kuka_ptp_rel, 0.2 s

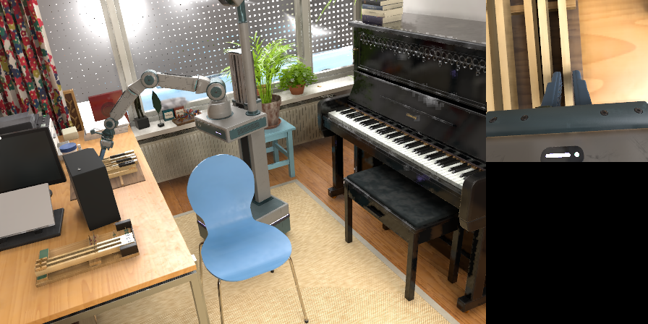R joints 34 67 6 68 6 17 -22, 715 -356 46, 47 -14 -87, -28 -96 0, 15. Torso joints 542. Base. Camera 1345 2052 1039, -51 -74 -44, -79 61 -12

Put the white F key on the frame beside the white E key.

PTP_REL {A1 0.01, A2 0.06, A3 0.00, A4 -0.06, A5 0.00, A6 0.04, A7 -0.01}
GRIP(0.5)
